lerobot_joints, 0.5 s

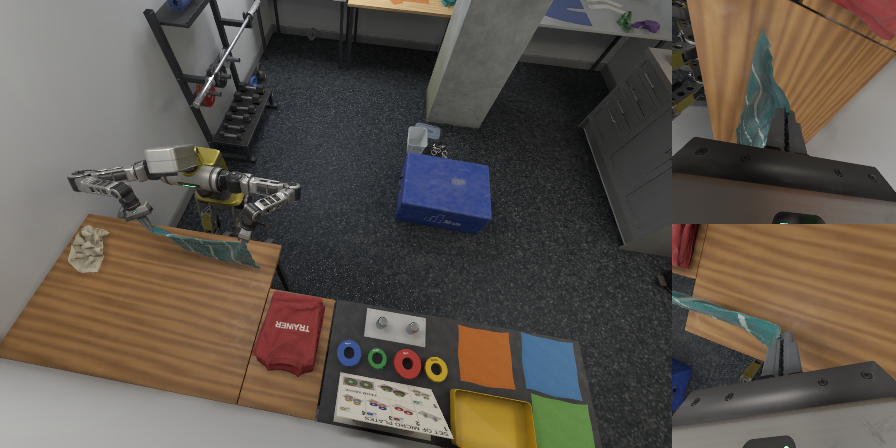R joints 113 50 -79 128 -78 81 -126, 363 -99 1128, 35 31 -88, 50 -86 -11, 3. L joints 106 91 -73 115 -69 92 -57, 363 359 1128, 36 -30 -88, 93 12 34, 3. Torso joints 401. Base. Camera 859 854 2361, -48 -6 -87, -17 98 2
{"right_j1.pos": 113.3, "right_j2.pos": 50.1, "right_j3.pos": -78.9, "right_j4.pos": 127.9, "right_j5.pos": -77.9, "right_j6.pos": 81.3, "right_j7.pos": -126.5, "right_grip.pos": 2, "left_j1.pos": 105.8, "left_j2.pos": 91.4, "left_j3.pos": -72.6, "left_j4.pos": 115.0, "left_j5.pos": -69.1, "left_j6.pos": 92.1, "left_j7.pos": -56.8, "left_grip.pos": 2, "t1.pos": 401.1, "forward.pos": 0.0, "left.pos": 0.0, "turn_left.pos": 0.0}

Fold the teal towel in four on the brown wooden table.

{"right_j1.pos": 111.0, "right_j2.pos": 48.4, "right_j3.pos": -80.3, "right_j4.pos": 126.3, "right_j5.pos": -80.8, "right_j6.pos": 82.3, "right_j7.pos": -145.2, "right_grip.pos": 1, "left_j1.pos": 103.7, "left_j2.pos": 89.8, "left_j3.pos": -74.1, "left_j4.pos": 114.5, "left_j5.pos": -72.4, "left_j6.pos": 90.9, "left_j7.pos": -57.9, "left_grip.pos": 0, "t1.pos": 402.0, "forward.pos": -0.1, "left.pos": 0.0, "turn_left.pos": 0.0}
